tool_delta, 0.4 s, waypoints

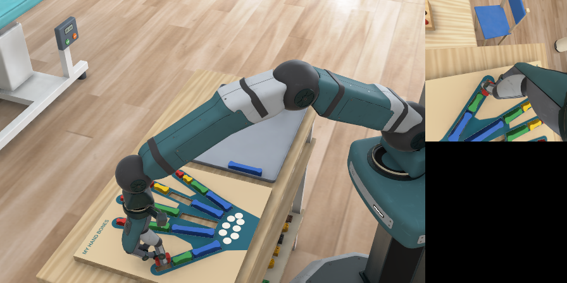R -119 952 768, 57 80 18, -76 60 -24, 0, tips 45 48 119, 20 46 120, 5 41 64. Base. Camera 1001, 0 64 77, 100 0 0

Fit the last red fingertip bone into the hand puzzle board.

R501503502500500500500t499501500i500500500m500499500 B500500500
